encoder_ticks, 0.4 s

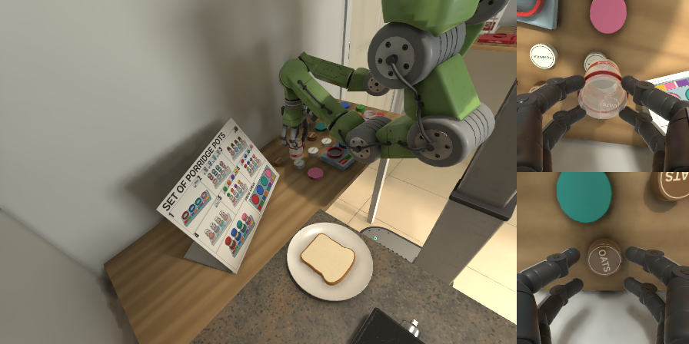R joints -9 14 40 49 134 129 52, 581 -116 51, 0 0 -100, -1 100 0, 44, tips 19 -30 146, 18 30 147, -18 30 147, -18 -30 146. L joints -9 -37 84 69 114 153 43, 424 148 133, 3 1 -100, -15 99 1, 35, tips 19 25 146, 18 -26 146, -18 -26 147, -18 26 146. Torso joints 767. Base. Camera -73 696 673, 61 -43 -67, -69 -71 -17
1943,2211,2499,2605,3569,3514,2645,44,19,-30,146,18,30,147,-18,30,147,-18,-30,146,1945,1632,3004,2835,3350,3789,2533,35,19,25,146,18,-26,146,-18,-26,147,-18,26,146,767,0,0,2048

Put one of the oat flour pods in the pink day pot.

1943,2212,2499,2604,3569,3515,2644,43,18,-29,146,18,30,147,-18,30,147,-18,-30,146,1733,1555,2967,2967,3350,3766,2695,20,19,22,145,18,-21,145,-18,-20,145,-18,20,145,766,0,0,2048
